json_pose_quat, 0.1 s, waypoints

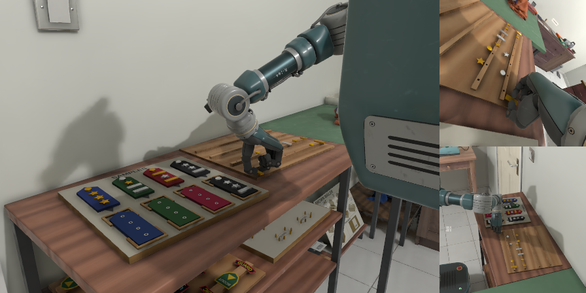R 456 -191 859, 0 0 -100, -17 -98 0, 1, tips 18 34 107, 19 56 108, 6 44 73, -10 40 65, -21 39 58. Base. Camera -37 399 1175, 70 -65 -30, -68 -73 -1
{"arm": {"position": [0.456, -0.191, 0.859], "rotation": [0.001, -0.996, 0.088, 0.000], "gripper": 0.001, "thumb": [0.018, 0.034, 0.107], "index": [0.019, 0.056, 0.108], "middle": [0.006, 0.044, 0.073], "ring": [-0.010, 0.040, 0.065], "little": [-0.021, 0.039, 0.058]}, "base": [0.000, 0.000, 0.000]}

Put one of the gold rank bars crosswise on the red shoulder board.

{"arm": {"position": [0.457, -0.191, 0.866], "rotation": [0.000, -0.996, 0.090, 0.000], "gripper": 0.000, "thumb": [0.018, 0.039, 0.104], "index": [0.020, 0.050, 0.106], "middle": [0.006, 0.044, 0.070], "ring": [-0.010, 0.040, 0.061], "little": [-0.021, 0.040, 0.055]}}
